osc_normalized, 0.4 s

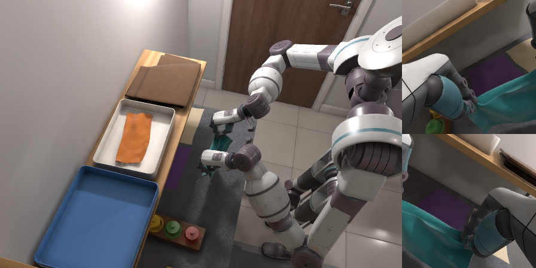R 508 -25 221, 12 8 -99, 99 -1 12, 0, tips 21 47 152, 30 58 153, 4 59 153. L 511 156 222, 13 -8 -99, -99 0 -13, 0, tips 21 -49 153, 31 -58 154, 6 -60 153. Base. Camera 420 898 1522, 10 -57 -82, -97 -23 4

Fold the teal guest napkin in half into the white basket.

[0.128, 0.106, 0.240, -0.003, -0.068, 0.000, 1.00, 0.000, 0.000, 0.000, 0.000, 0.000, 0.000, 0.000, 0.000, 0.000, 0.124, 0.106, 0.238, -0.003, -0.066, -0.002, 1.00, 0.000, 0.000, 0.000, 0.000, 0.000, 0.000, 0.000, 0.000, 0.000, 0.000, 0.000, 0.000]
